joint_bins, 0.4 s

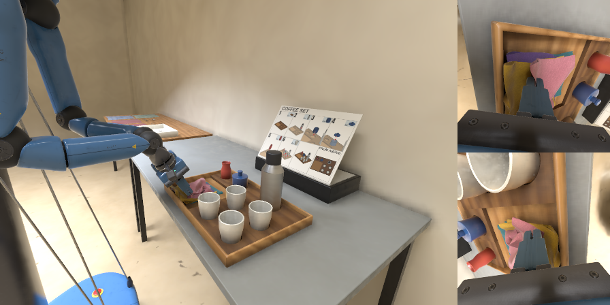R joints -10 -17 106 -8 -58 -78, 434 -179 866, 52 -3 -86, -86 -3 -52, 2. L joints -48 3 85 -23 -65 -38, 443 -76 862, 52 -6 -85, 85 -3 53, 2. Torso joints 798. Base. Camera 172 -850 1233, 52 80 -30, 84 -54 2

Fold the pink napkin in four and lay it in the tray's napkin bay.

122 130 129 120 122 133 2 131 126 131 132 132 126 0 128 128 128 128
